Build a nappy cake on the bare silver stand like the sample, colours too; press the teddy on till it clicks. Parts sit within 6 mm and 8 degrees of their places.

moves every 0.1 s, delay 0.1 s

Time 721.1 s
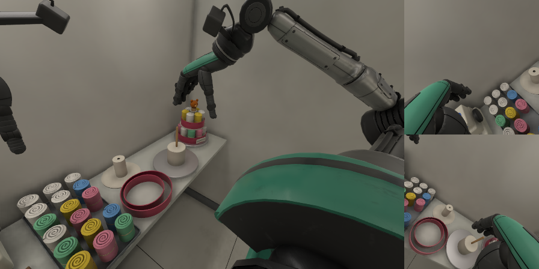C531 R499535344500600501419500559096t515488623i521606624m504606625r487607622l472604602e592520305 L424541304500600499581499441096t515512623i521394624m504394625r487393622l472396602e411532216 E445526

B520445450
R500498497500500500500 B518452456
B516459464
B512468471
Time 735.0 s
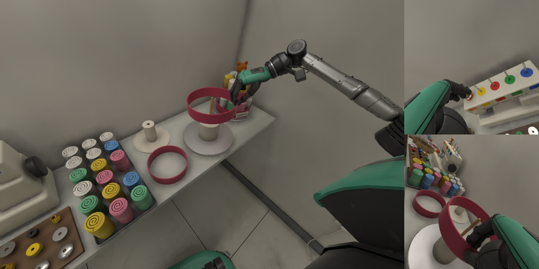C546 R538583369478598500402478500000t515541624i523553625m507553625r490543556l478542551e606546296 L376544253500600500581500442096t515512623i521394624m504394625r487393622l472396602e389535163 E476539

R500555501m500490494e497512499
R500548500e495512502
R499537500
R500521500
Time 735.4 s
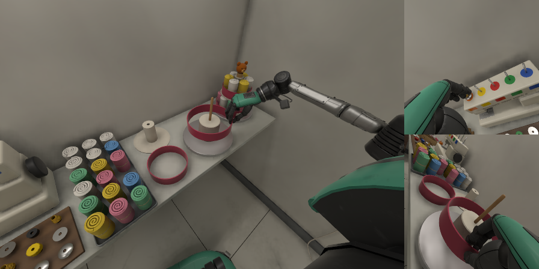C546 R538605369477597500403477500000t515541623i524553625m505553625r490543556l478542551e604552296 L376544253500600500581500442096t515512623i521394624m504394625r487393622l472396602e389535163 E476539

R500509500
hold
hold
R500499500
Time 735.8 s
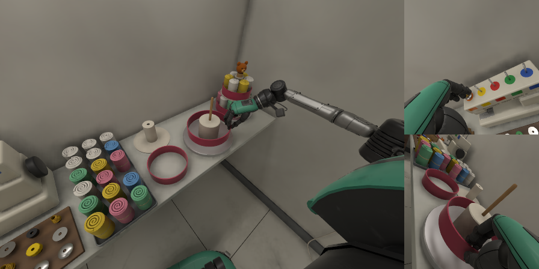C546 R538611369477597500403477500000t515541623i524553625m505553625r490543556l478542551e603554296 L376544253500600500581500442096t515512623i521394624m504394625r487393622l472396602e389535163 E476539

hold
R500499500
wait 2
R501503499500500501500
R503508498500500503500
R504511497500500503500
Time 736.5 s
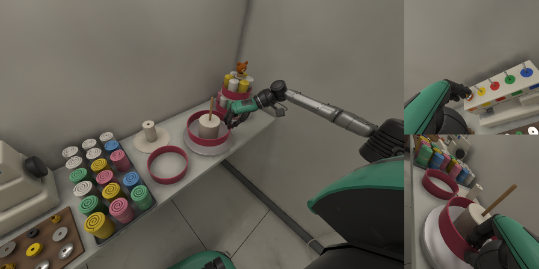C546 R538611369477597500403477500000t515541623i524553625m505553625r490543556l478542551e603554296 L376544253500600500581500442096t515512623i521394624m504394625r487393622l472396602e389535163 E476539

R503511498499500503500
R501510499
R500509500
R500506500
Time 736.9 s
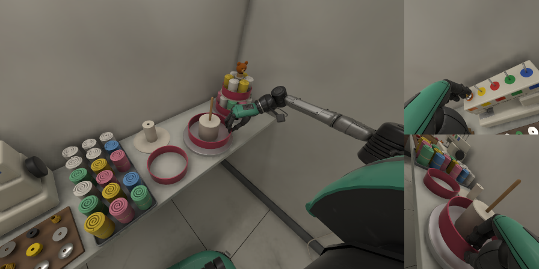C546 R539615368473596500404473501000t515541623i524553625m505553625r490543556l478542551e603556296 L376544253500600500581500442096t515512623i521394624m504394625r487393622l472396602e389535163 E476539

hold
hold
hold
R500499499
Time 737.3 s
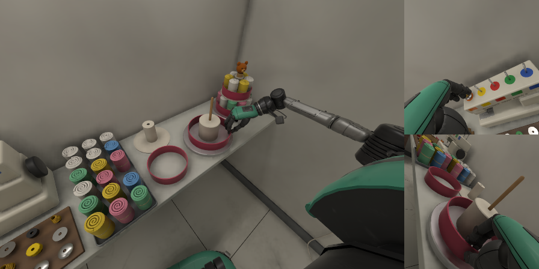C546 R539617368473596499404473501000t515541623i524553625m505553625r490543556l478542551e602556296 L376544253500600500581500442096t515512623i521394624m504394625r487393622l472396602e389535163 E476539

R501499499t501514495i498494498m500492496
Rt500505499i499498500m500497499
Rt500499500i500501500m500501500
Rt500499500m500501500
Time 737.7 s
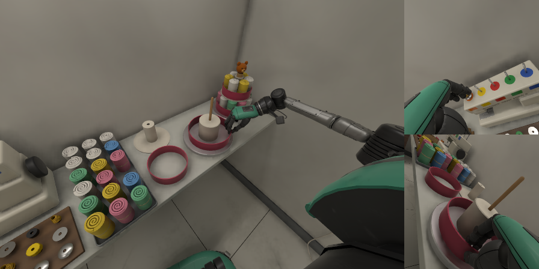C546 R539617368473596499404473501000t515541624i524554625m505553625r490543556l478542551e603556295 L376544253500600500581500442096t515512623i521394624m504394625r487393622l472396602e389535163 E476539

Rt500498499i501502499m500502499
Rt500498500i500502500m500502500
Rt500495500i500505500m500505500r500499501l500499501
Rt500495500m500505500r500499502
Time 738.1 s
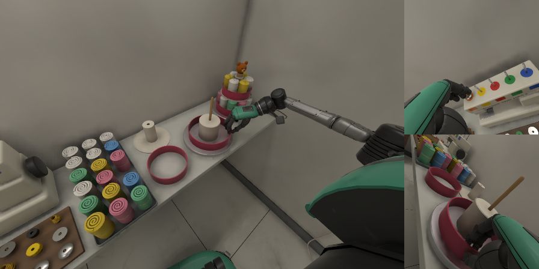C546 R539617368473596499404473501003t515538624i524556625m505556625r490543556l478542551e603556295 L376544253500600500581500442096t515512623i521394624m504394625r487393622l472396602e389535163 E476539

Rt500496500r500498506l501498505
Rm501502500r500499504l501499504
R500498500r500497504l501498504
R500489499r500498503l500500504
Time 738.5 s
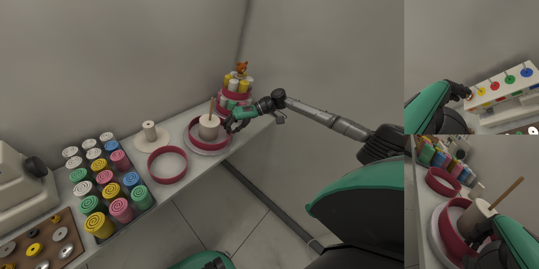C546 R539617368473596499404473501012t515533624i524560625m506560625r490541561l479540555e603556295 L376544253500600500581500442096t515512623i521394624m504394625r487393622l472396602e389535163 E476539

R500478499r500499503l500500504
R500468499r500500502
R500464499r500500502
R500469499r500500502
